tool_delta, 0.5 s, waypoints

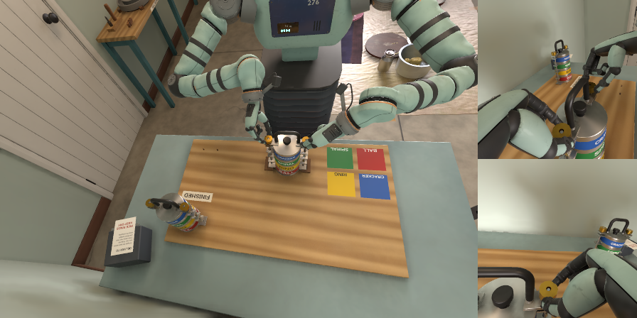R -27 590 396, 45 82 -35, -62 1 -79, 7, tips 12 25 104, 13 54 105, 5 36 56. L 89 592 373, -39 82 41, 72 0 69, 8, tips 13 -26 104, 13 -55 105, 5 -37 56. Base. Camera 775, -17 86 48, 98 19 0

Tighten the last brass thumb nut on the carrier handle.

R501500502533498453505t499497500i500504500m500500501 L501501501532500453504t500503500i500495500m500500502 B500501500
